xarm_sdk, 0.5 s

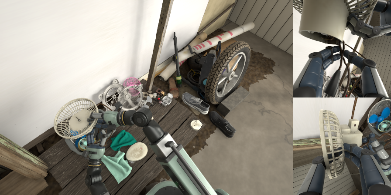R 639 -33 614, 70 55 -46, -35 -30 -89, 0, tips 0 -5 145, 12 8 146, -12 9 146. L 640 -52 527, 62 -61 50, -78 -51 35, 4, tips 0 10 143, 12 -11 145, -12 -10 145. Camera 250 83 1340, 36 -43 -82, -68 -72 8
right.set_servo_cartesian([638.8, -33.1, 613.6, -117.2, -1.1, -51.4])
right.set_gripper_position(0)
right.move_thumb(0.0, -5.0, 144.8)
right.move_index(11.5, 8.2, 145.6)
right.move_middle(-11.5, 8.6, 145.6)
left.set_servo_cartesian([639.7, -51.9, 527.2, 34.7, -52.6, 94.5])
left.set_gripper_position(26)
left.move_thumb(0.0, 10.5, 143.2)
left.move_index(11.5, -10.5, 144.8)
left.move_middle(-11.5, -10.5, 144.9)

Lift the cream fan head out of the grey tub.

right.set_servo_cartesian([638.2, -33.3, 615.2, -116.8, -1.2, -51.5])
right.move_thumb(0.0, 26.1, 122.7)
right.move_index(11.5, -20.7, 126.7)
right.move_middle(-11.5, -13.0, 135.0)
left.set_servo_cartesian([642.6, -50.3, 526.3, 28.2, -55.0, 99.7])
left.set_gripper_position(102)
left.move_thumb(0.0, 16.4, 145.3)
left.move_index(11.5, -15.7, 146.7)
left.move_middle(-11.5, -15.2, 147.1)
